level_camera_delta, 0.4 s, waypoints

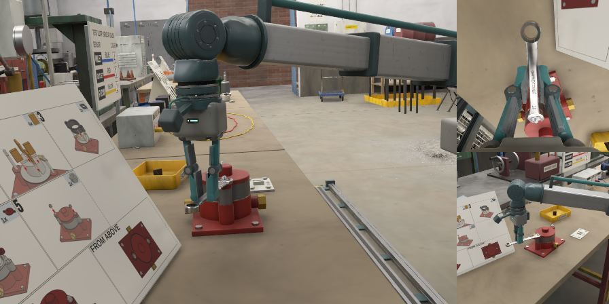R -47 205 743, 1 100 -1, -95 1 31, 12. Base. Camera 302, -1 20 98, 100 5 0

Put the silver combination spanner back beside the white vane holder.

R499498483501499500488
